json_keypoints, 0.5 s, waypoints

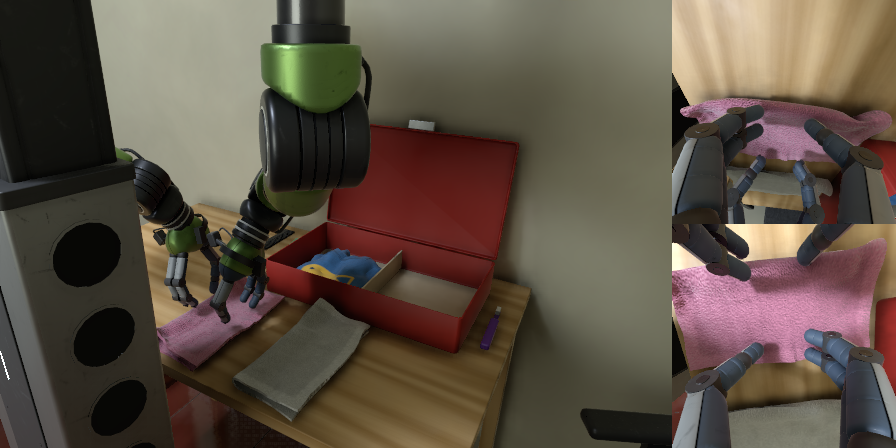R 190 45 47, 3 23 -97, 99 10 6, 44, tips 0 -31 146, 12 30 147, -12 30 147. L 179 137 47, -3 -24 -97, 99 11 -6, 44, tips 0 31 145, 12 -30 147, -12 -30 147. Base. Camera -294 -544 527, 74 56 -39, 61 -79 2
{"right": {"points": [185.8, 16.4, 163.5, 157.8, 41.2, 45.1, 221.6, 47.8, 48.8], "thumb": [0.0, -31.2, 145.6], "index": [11.5, 30.3, 146.7], "middle": [-11.5, 30.1, 146.7]}, "left": {"points": [182.7, 165.7, 163.2, 211.1, 140.6, 44.9, 147.2, 133.8, 48.5], "thumb": [0.0, 31.4, 145.4], "index": [11.5, -30.0, 146.8], "middle": [-11.5, -30.2, 146.7]}, "base": [0.0, 0.0, 0.000]}

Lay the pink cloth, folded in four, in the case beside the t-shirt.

{"right": {"points": [186.0, 20.3, 140.6, 157.8, 45.3, 22.1, 221.9, 51.8, 25.9], "thumb": [0.0, -30.9, 145.6], "middle": [-11.5, 30.0, 146.7]}, "left": {"points": [183.4, 157.7, 140.3, 212.1, 132.6, 22.0, 147.9, 125.7, 25.6], "thumb": [0.0, 30.9, 145.5], "index": [11.5, -29.5, 146.8], "middle": [-11.5, -30.0, 146.7]}, "base": [0.2, 0.0, 0.000]}
